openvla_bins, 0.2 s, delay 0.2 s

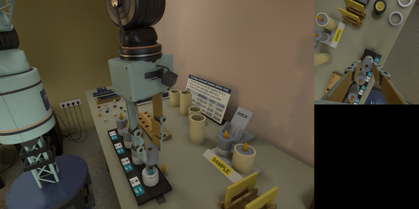R -20 113 474, 6 90 43, -73 33 -59, 45. Base. Camera 430, -6 -91 -42

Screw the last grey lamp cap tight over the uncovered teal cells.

128 129 128 128 128 128 61 128 128 128
